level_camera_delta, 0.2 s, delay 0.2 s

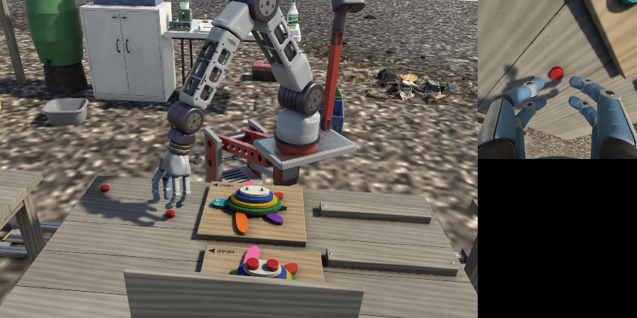R -195 692 976, -22 95 -22, 70 0 -72, 38, tips 18 -27 146, 18 27 146, -18 26 146, -18 -27 146. Camera 752, 1 49 87, 100 -2 0

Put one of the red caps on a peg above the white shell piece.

R492522493500501500501t500500500i500500500m500500500r500500500
